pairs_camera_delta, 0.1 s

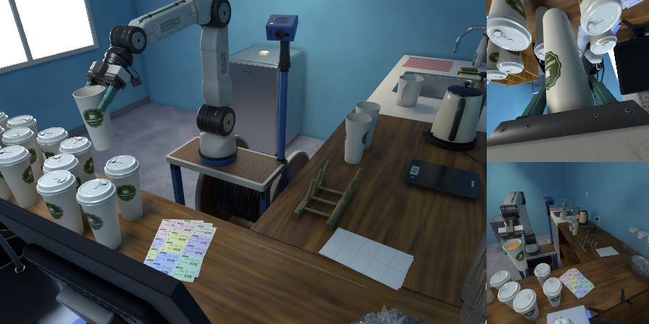R -420 -160 1010, -38 89 -24, 86 24 -45, 74. Camera 689, -2 -86 -50

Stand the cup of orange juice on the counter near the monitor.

position x=+20 y=-19 z=-27 rotation rx=+0.0 ry=-2.1 rz=-1.3 grip=-3
